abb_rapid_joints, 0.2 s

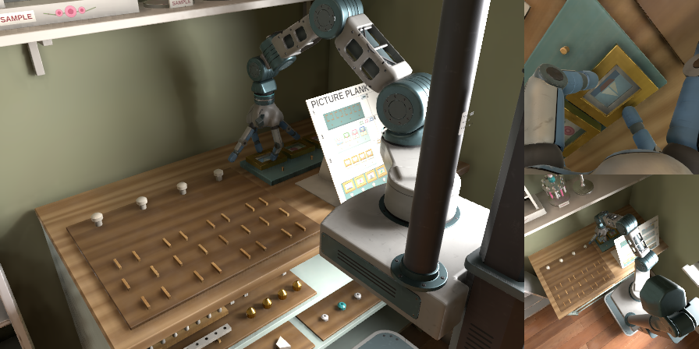R joints 40 -50 44 87 0 49 10, 625 -34 52, 0 0 -100, 100 0 0, 51, tips 0 -36 157, 124 0 138, 0 34 157, -124 0 138. Torso joints 547. Base. Camera -375 694 645, 72 -51 -48, -59 -80 -4
MoveAbsJ [40.3,-49.6,43.8,87.2,-0.2,49.2,9.6], vmax, fine, tool0;
g_MoveTo 50.8;
Set_thumb [0.0,-35.6,157.1];
Set_index [123.9,0.0,138.3];
Set_middle [0.0,34.1,156.9];
Set_ring [-123.7,0.0,138.5];
Set_torso [546.5];
Set_base [0.0,0.0,0.0];

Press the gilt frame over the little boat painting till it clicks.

MoveAbsJ [40.3,-49.6,45.0,87.4,-0.2,47.8,9.5], vmax, fine, tool0;
g_MoveTo 49.9;
Set_thumb [0.0,-32.6,158.1];
Set_index [124.2,0.0,137.9];
Set_middle [0.0,36.1,157.9];
Set_ring [-123.9,0.0,138.1];
Set_torso [545.2];
